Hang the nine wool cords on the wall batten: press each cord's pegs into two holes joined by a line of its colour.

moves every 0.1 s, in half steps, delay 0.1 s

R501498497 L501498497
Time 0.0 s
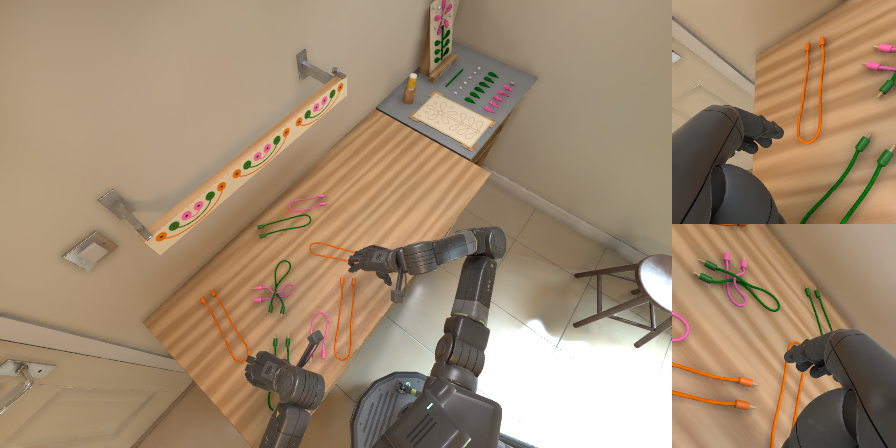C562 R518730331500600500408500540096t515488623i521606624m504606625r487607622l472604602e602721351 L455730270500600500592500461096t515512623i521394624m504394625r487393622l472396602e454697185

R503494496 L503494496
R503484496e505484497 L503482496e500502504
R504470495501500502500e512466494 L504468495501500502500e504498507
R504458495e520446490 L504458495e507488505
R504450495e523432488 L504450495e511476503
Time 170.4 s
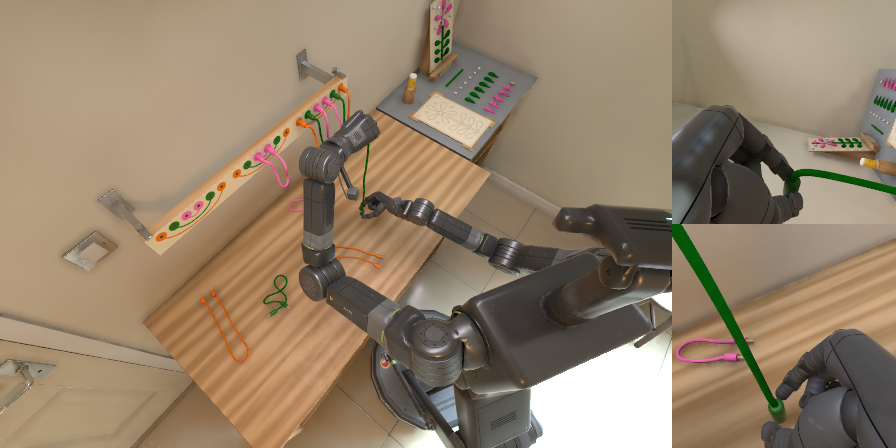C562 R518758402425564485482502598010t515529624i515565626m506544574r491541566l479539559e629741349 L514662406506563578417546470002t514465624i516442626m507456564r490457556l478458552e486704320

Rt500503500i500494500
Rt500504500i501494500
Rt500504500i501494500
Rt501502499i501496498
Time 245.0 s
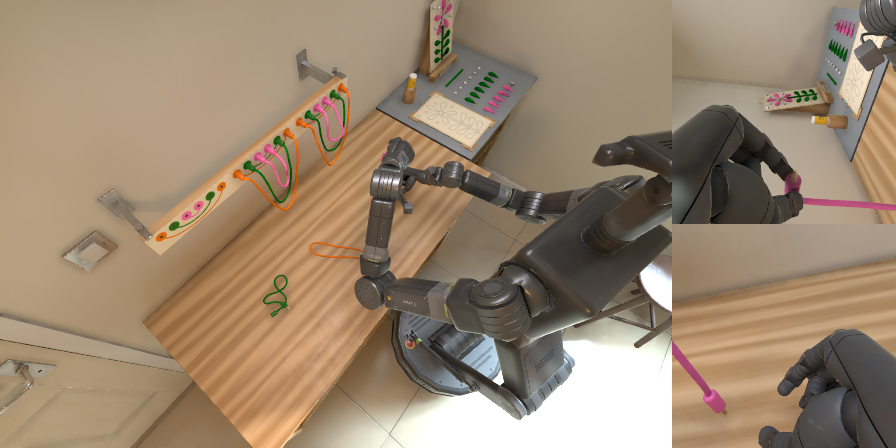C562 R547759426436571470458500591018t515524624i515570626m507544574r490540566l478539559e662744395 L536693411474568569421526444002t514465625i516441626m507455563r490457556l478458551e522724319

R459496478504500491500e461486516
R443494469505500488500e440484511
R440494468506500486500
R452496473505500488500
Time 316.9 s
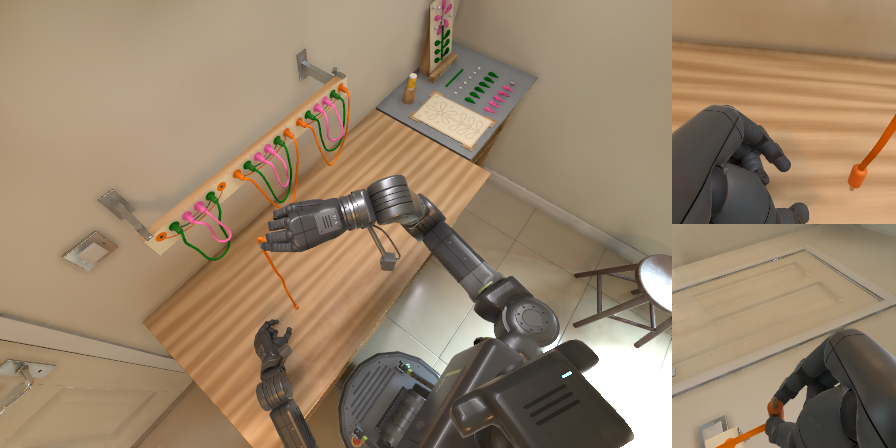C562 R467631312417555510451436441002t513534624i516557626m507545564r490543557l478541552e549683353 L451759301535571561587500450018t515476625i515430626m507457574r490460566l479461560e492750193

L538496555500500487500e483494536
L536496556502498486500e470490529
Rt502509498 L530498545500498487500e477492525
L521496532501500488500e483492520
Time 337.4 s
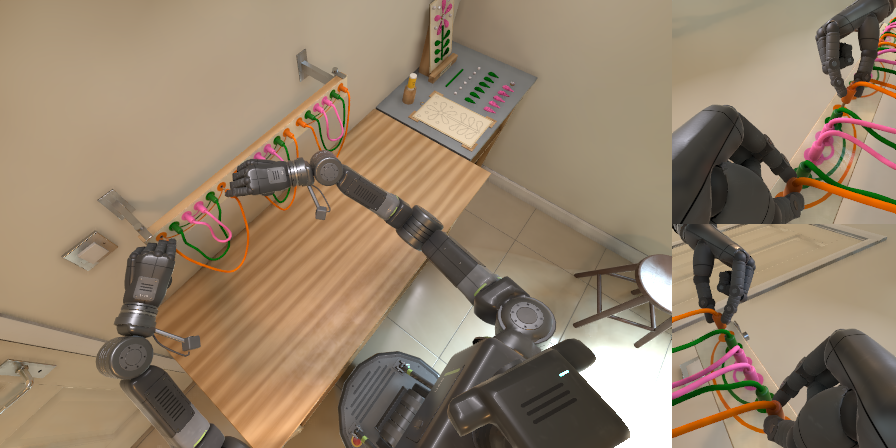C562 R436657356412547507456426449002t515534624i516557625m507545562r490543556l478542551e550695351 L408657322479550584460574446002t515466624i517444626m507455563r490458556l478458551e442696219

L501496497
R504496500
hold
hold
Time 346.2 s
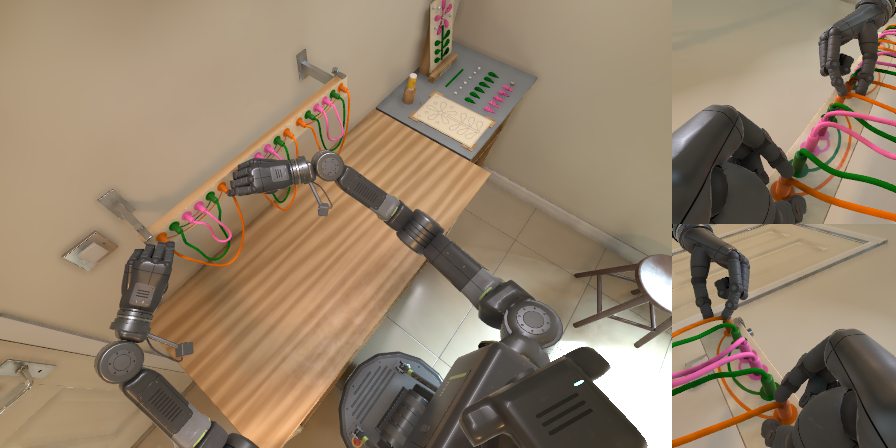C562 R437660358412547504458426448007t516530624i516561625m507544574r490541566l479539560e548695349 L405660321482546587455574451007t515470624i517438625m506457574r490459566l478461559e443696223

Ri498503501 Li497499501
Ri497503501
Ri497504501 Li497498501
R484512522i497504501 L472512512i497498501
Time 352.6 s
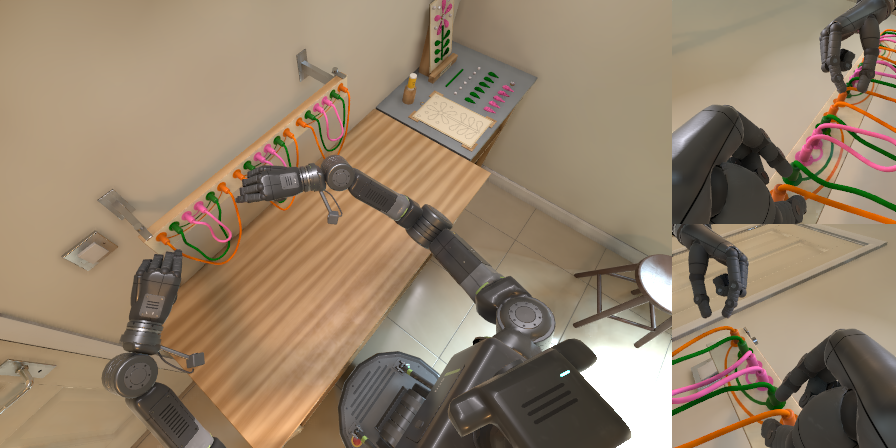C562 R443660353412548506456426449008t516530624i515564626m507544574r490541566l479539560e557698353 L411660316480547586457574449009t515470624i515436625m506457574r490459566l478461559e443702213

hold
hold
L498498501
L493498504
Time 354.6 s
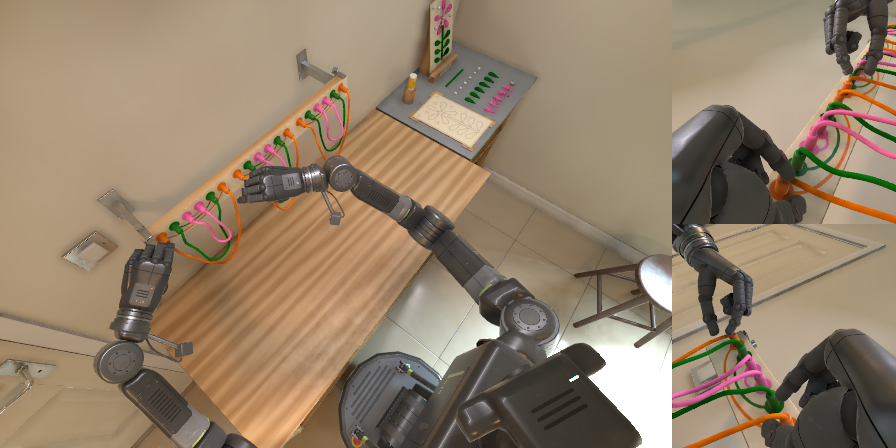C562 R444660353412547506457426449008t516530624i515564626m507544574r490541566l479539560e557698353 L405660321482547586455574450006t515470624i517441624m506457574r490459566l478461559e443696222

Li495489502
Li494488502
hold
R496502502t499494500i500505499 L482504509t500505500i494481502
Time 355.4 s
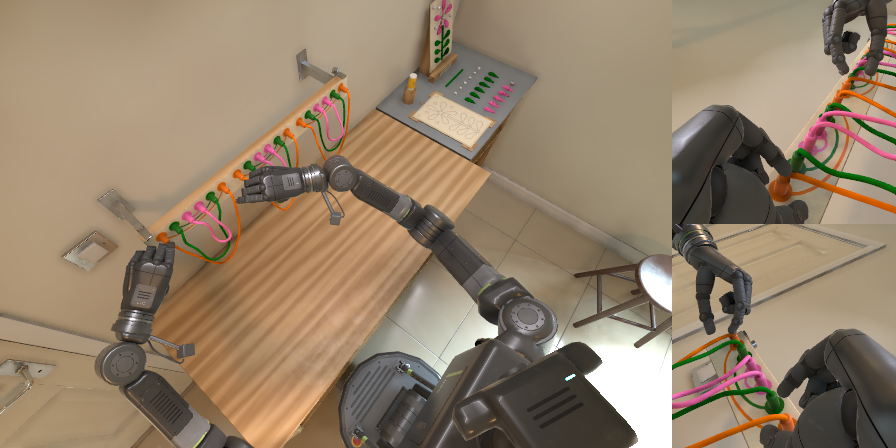C562 R445659352412548506456426449016t515525624i515568625m507544575r490541566l479539560e558698354 L406660320481547586456574450017t515475624i514430626m506457574r490459566l478461559e443698219

R575502454 L551506433i501507500
R592498452 L552502414i502513500
R598502463 L544504407i502513499
R594506474 L533504408
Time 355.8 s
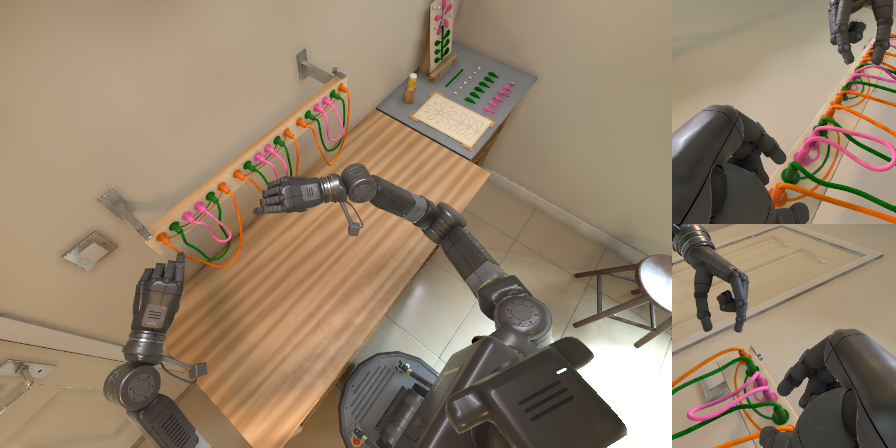C562 R457660345412547506456426449017t515524624i515569625m507544574r490541566l479539560e571701357 L414661309480547586457574449021t515476624i514423626m506457574r490459566l478461559e442705206

R595508482 L528508411
R589506485 L525508417
R579504488 L522504425
R564504489 L521502440
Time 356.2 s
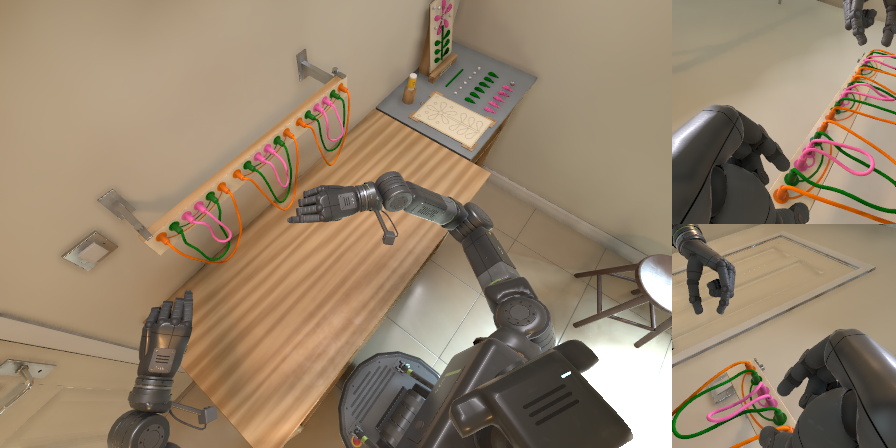C562 R476662340412547506456426449017t515524624i515569625m507544574r490541566l479539560e589703358 L420663291480547586457574449018t515476624i515430625m506457574r490459566l478461559e445710190

R546502492 L514502457
R528500497 L508502476
L503500489
R503500501
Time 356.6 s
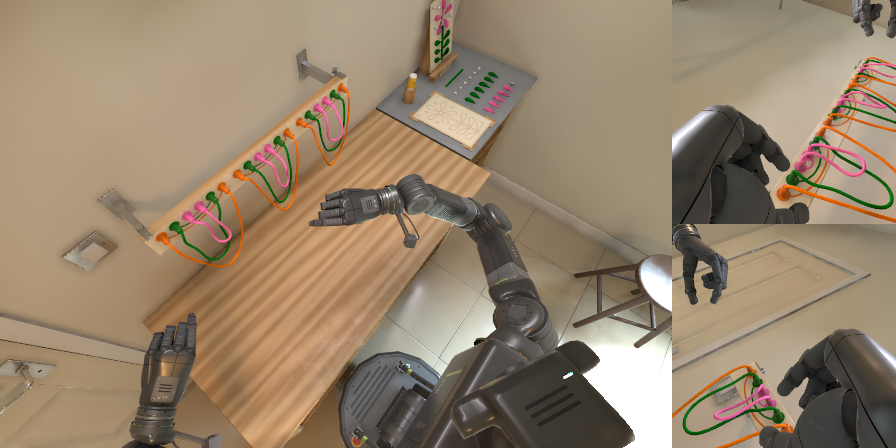C562 R487662339412547506457426449017t515524624i515569625m507544574r490541566l479539560e600703357 L423663282480547586457574449018t515476624i515430625m506457574r490459566l478461559e447712182

hold
hold
hold
hold
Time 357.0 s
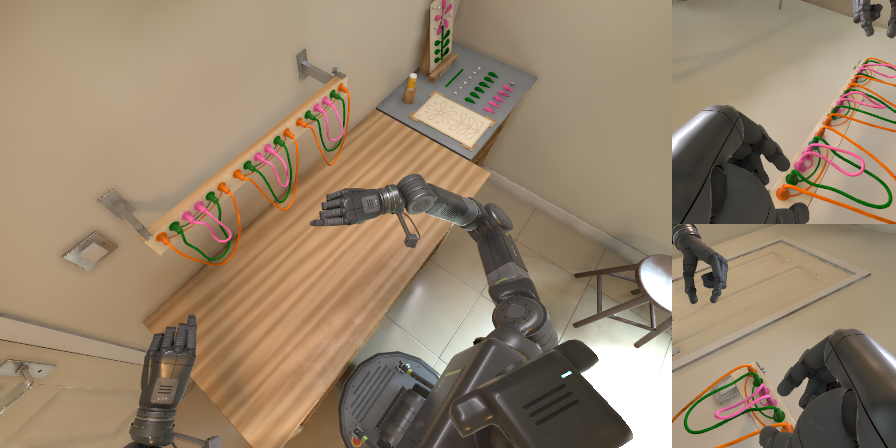C562 R487663339412548506457426449017t515524624i515569625m507544574r490541566l479539560e600703357 L423664282480547586457574449018t515476624i515430625m506457574r490459566l478461559e447712181

hold
hold
hold
hold
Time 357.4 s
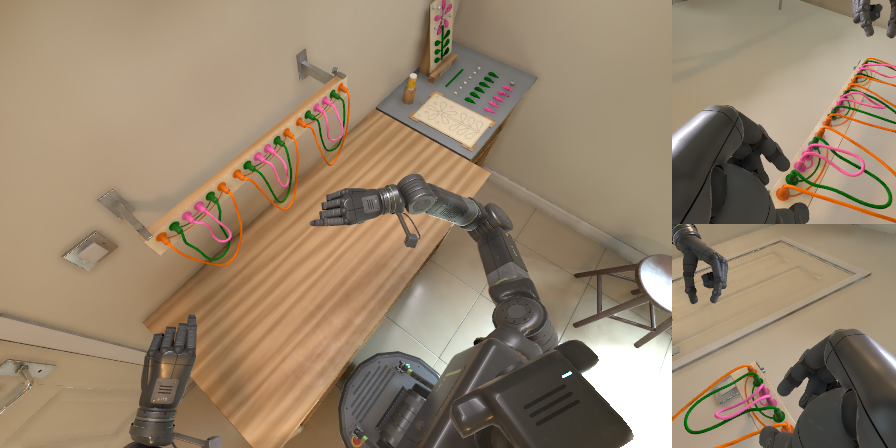C562 R487663339412548506456426449017t515524624i515569625m507544574r490541566l479539560e600703357 L423664282480547586457574449018t515476624i515430625m506457574r490459566l478461559e447712181

hold
hold
hold
hold
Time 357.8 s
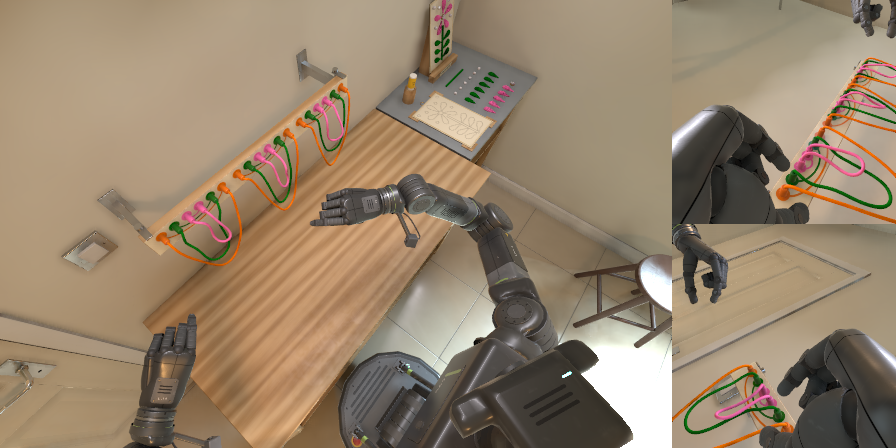C562 R487663339412548506456426449017t515524624i515569625m507544574r490541566l479539560e600703357 L423664282480547586457574449018t515476624i515430625m506457574r490459566l478461559e447712181

hold
hold
hold
hold
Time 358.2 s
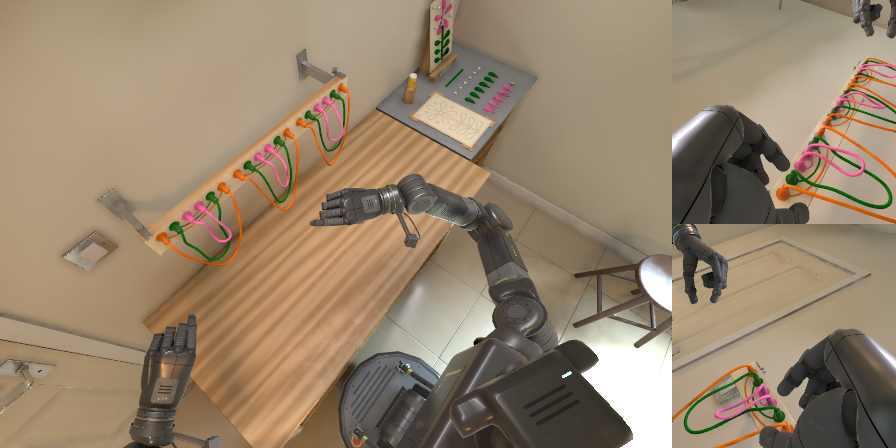C562 R487663339412548506456426449017t515524624i515569625m507544574r490541566l479539560e600703357 L423664282480547586457574449018t515476624i515430625m506457574r490459566l478461559e447712181

done
